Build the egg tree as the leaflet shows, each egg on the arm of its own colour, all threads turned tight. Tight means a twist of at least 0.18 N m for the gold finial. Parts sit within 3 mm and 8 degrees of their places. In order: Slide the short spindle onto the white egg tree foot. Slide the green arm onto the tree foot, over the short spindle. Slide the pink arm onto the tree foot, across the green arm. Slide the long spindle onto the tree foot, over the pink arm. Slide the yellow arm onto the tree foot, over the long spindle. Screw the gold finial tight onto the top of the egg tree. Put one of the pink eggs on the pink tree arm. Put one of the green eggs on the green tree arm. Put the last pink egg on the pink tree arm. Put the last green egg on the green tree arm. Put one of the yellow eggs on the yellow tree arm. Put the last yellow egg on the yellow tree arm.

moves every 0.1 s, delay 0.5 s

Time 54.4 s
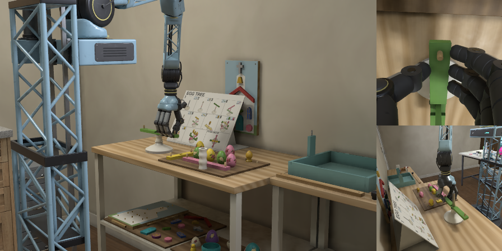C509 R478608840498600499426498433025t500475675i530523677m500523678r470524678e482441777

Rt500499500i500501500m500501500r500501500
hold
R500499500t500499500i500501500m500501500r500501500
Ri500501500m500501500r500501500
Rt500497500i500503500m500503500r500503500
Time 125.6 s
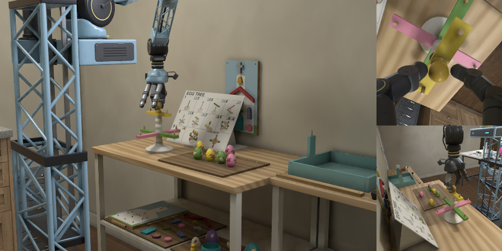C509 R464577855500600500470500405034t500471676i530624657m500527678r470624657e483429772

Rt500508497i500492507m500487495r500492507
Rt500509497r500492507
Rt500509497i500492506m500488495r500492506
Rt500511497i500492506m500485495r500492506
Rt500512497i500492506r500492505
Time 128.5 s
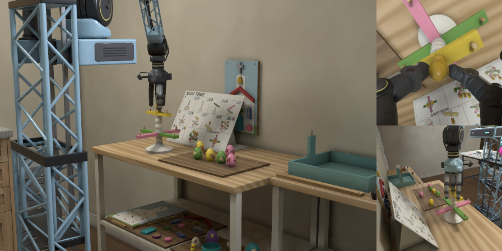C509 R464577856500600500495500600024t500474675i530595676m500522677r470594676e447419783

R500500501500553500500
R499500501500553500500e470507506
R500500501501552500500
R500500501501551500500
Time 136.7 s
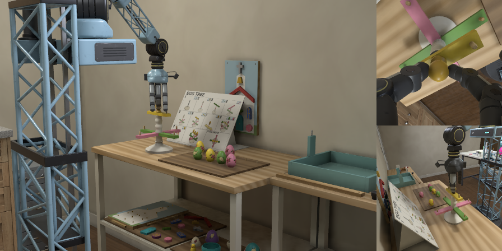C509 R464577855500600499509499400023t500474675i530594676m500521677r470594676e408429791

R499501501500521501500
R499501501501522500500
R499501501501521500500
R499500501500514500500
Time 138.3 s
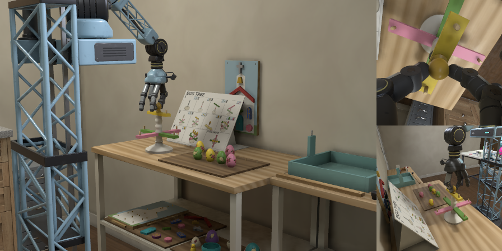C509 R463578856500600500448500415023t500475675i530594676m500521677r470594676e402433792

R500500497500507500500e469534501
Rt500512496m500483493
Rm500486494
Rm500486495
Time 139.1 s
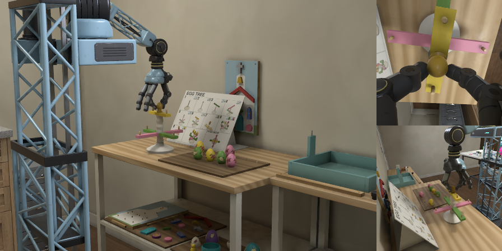C509 R463577856500600500424500435021t500474675i530594676m500518677r470594676e387448793

Rt500499500
Rm500501500
Rt500497500m500503500
Rt500495500i500510495m500508500r500510495
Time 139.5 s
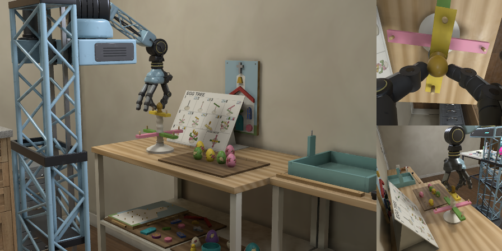C509 R463577856500600500424500435023t500473675i530594676m500519677r470594676e386448793

Rt500495500i500517491r500519489
Rt500497500i500517491m500506501r500520489
R501500500500498500500t500501500i500516489m500502501r500519487
R502500499500485500500t500503500i500514490m500501501r500512491
R504499498500471500500i500511491r500509493
R505499497500459500500i500508494e526472499
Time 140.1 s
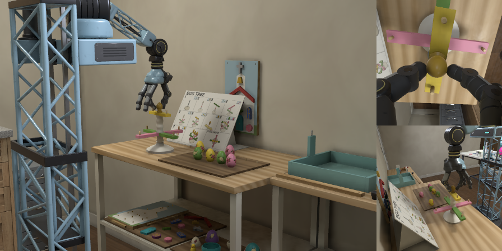C509 R463578855500600500424500435030t500469676i530596676m500522677r470596676e386448793

R505499496500453500500r500503497e545456497
R504498498500451500500e557451494
R502498499500451499500r500501499e555460493
R499498501500454499500r500505496
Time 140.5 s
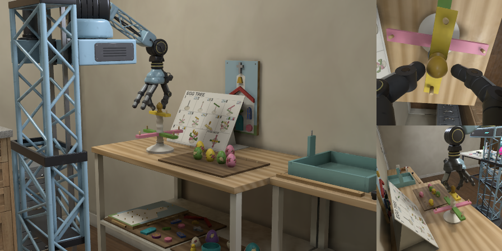C509 R464578855500600500434500425037t500468676i530619662m500528678r470620661e388446793

R499499501500458500500r500505496
R499500500499470500500r500502498
R500500499500486500500
Rr500500499
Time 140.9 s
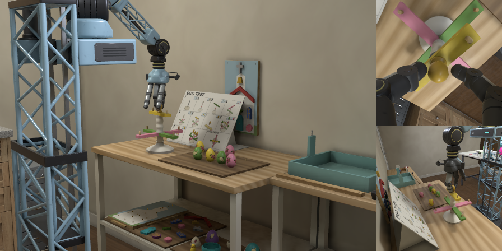C509 R465578854500600500487500401036t500469676i530624657m500528678r470622660e403433792

R500500500500500500500r500503497
R500500500
hold
hold
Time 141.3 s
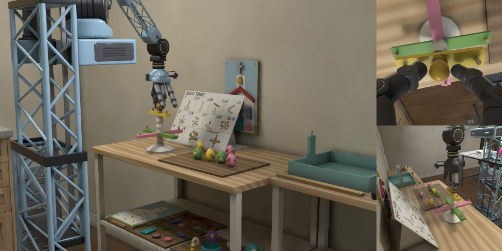C509 R465577855500600500544500410035t500469676i530625657m500528678r470625657e415425790

R500500498t500501500m500498500r500502498
R500500498t500502500m500496499
Rt500509498i500496503m500486496r500499500
Rt500502500i500500499m500498500r500503497
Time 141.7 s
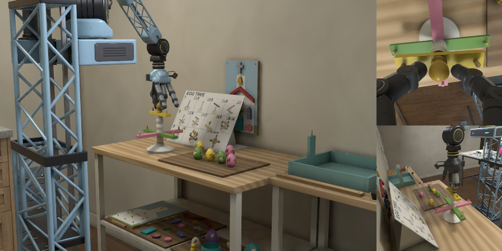C509 R465577855500600500547500412035t500469676i530625657m500528678r470622660e415425790

Ri500501499
Rt500506498i500500501m500491497r500504496
Rt500514495i500496504m500478491r500499500
R500500499t500520493i500493506m500470487r500495504
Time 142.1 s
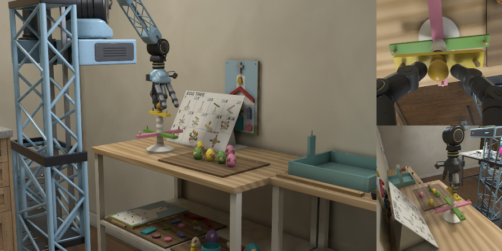C509 R465577854500600500547500412033t500470676i530625657m500527678r470622660e415425790

R500501500500502500500t500519493i500490508m500472488r500494504
R500502500500505500500t500520493i500492506m500472488r500496503
R500502500500511500500i500495504r500497502
R500502500500516500500i500498502
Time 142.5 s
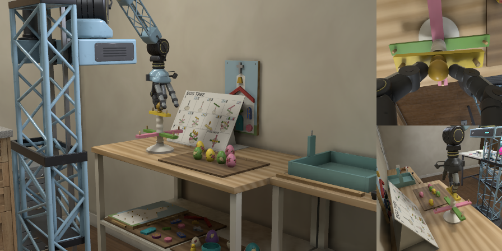C509 R465577854500600500547500412027t500472675i530625657m500523677r470620661e415425790

R500502500500519500500i500499500
R501502500500520500500r500501499
R502502500500520501500
R503501500500519501500
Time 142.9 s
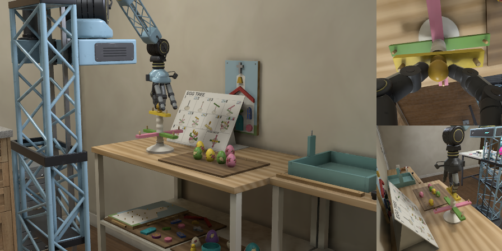C509 R465578854500600500544500410023t500474675i530611668m500521677r470609670e415425790

R503501500500513500500
hold
hold
Rt500514495i500505497m500478491r500504498
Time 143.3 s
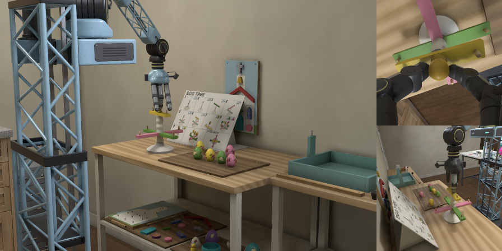C509 R464578854500600500522500402023t500475675i530605672m500521677r470605672e412427790

R503501499t500505499i500502499m500492498r500502499
Rt500499500i500501500m500500501r500499500
Rm500501500r500498501
hold
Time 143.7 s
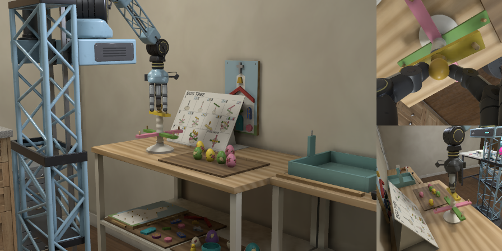C509 R464578854500600500505500400023t500475675i530602674m500521677r470603674e410428791

R502501499500501500500t500500499i500498501m500501499
Rt500498500i500503499m500503500r500504498
Rm500504500
Rt500498500i500503498m500502500
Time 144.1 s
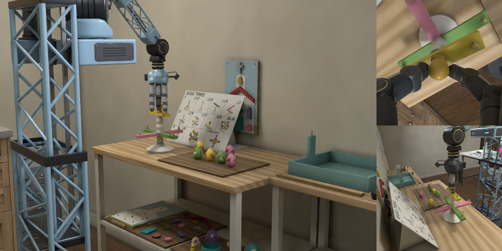C509 R464578854500600500505500400025t500474675i530604673m500522677r470604673e410428791

R500500500i500502499r500501499
hold
Ri500509494m500501500r500507496
Ri500507495m500501501r500513491
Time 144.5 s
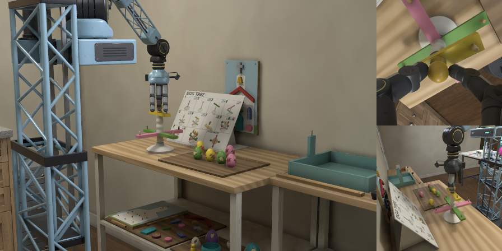C509 R465578854500600500504500400029t500472675i530603674m500524677r470604673e410428791

R500498500t500498501i500513491m500504501r500512491
R500490500t500497501i500509493r500506495
R501481499i500516487r500505496
R507473495500497500500m500502500r500505496
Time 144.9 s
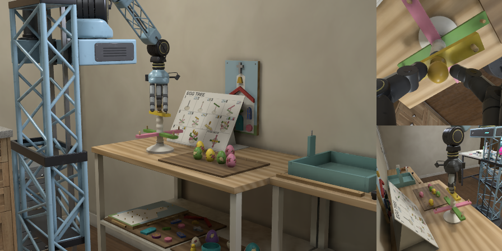C509 R465578854500600500503500400033t500470675i530606672m500526677r470608670e410428791

R515473490500493500500m500502500
R527484485500488500500t500495500i500508493m500505500r500505496
R537499479500484500500t500492500i500505496m500508500r500505496
R543510476499481500500
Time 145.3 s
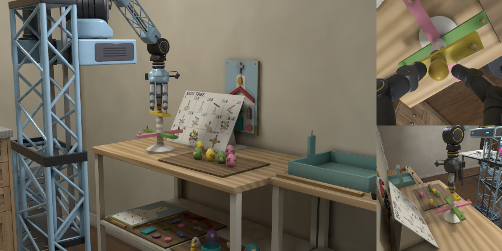C509 R465576854500600500503500400037t500469676i530613667m500529678r470616665e410427790

R543514477499481500500i500501499
R542517476500481500500
R541518476500481500500
R543519476500482500500
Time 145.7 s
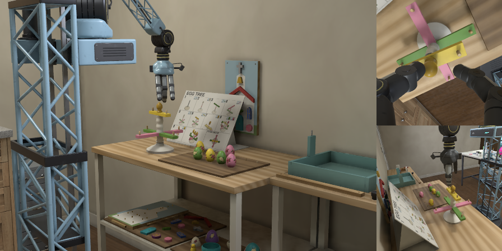C509 R473567850500600500516500401043t500466676i530623659m500532678r470621660e414419787

R543520477500482500500
R542522476500482500500
R542522476500481499500
R542523476500481499500
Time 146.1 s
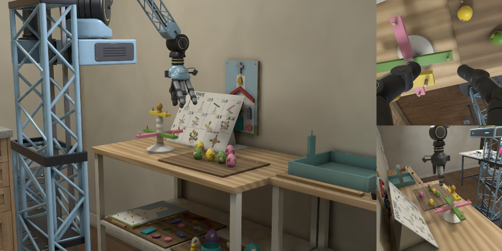C509 R490574840500600500543500410055t500460676i530625657m500538678r470624657e430419786

R542523477500481500500
R541524477500482500500
R542526476500482500500e541520489
R541527477501482500500e540522488
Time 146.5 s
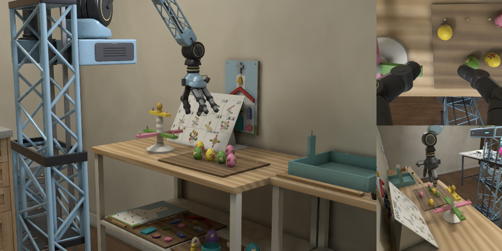C509 R510584829500600500568500427055t500460676i530625657m500538678r470624657e453424784

R540528477501482500500e540523486
R537527479500484499500e537523485
R533526482500486499500e532523486
R523523487500490499500e524521490
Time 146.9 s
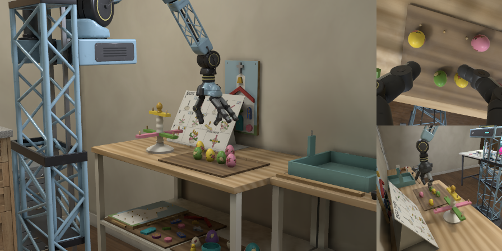C509 R525592821500600499584500445055t500460676i530625657m500538678r470625657e467429780

R514518492501494500500e515516494
R506509496e506508498
R502503498e500502500
R500499500500500499500e500499500
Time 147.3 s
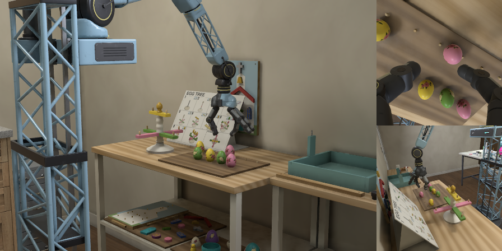C509 R541604812500600499595500468055t500460676i530625657m500538678r470625657e483439775

hold
hold
R499507499
R499515499
